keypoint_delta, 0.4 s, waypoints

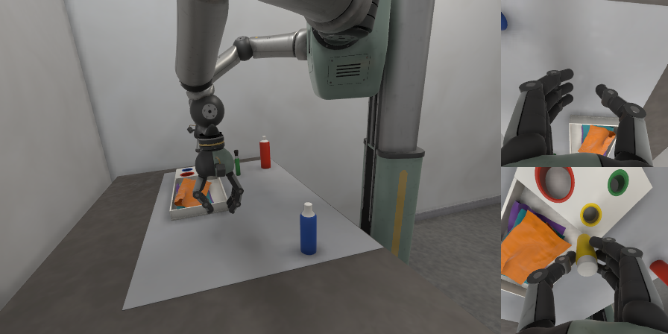R -214 269 1073, 4 100 3, 51 -5 86, 27, tips 0 -21 145, 23 16 146, 0 24 147, -23 16 146. L -97 271 563, 1 100 0, -97 1 -23, 35, tips 0 27 145, 23 -25 147, 0 -25 147, -23 -25 147. Base. Camera 394, -2 30 95, 100 8 0

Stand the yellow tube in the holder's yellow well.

R468501542508500515494500489t500504499i500500500m500493498r500501500 L500500500496500499504500501t500500500m500500500r500500500 B500500500
